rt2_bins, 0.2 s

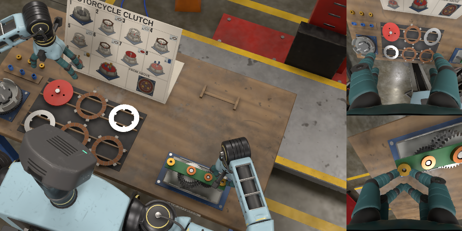R 325 -383 91, 1 0 -100, 34 94 0, 15, tips 18 -15 129, 19 16 130, -19 4 130, -19 -5 130. L 434 198 307, 0 0 -100, 0 -100 0, 112, tips 19 66 131, 19 -66 131, -19 -66 131, -19 66 131. Base. Camera -175 -340 1466, 43 12 -90, 29 -96 1

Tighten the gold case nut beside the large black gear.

0 128 126 128 129 129 103 254 128 128 128 128 128 128 128 128 128 128 128 128 128 128 128 128 128 128 0 128 128 128 128 128 128 128 128 128 128 128 128 128 128 128
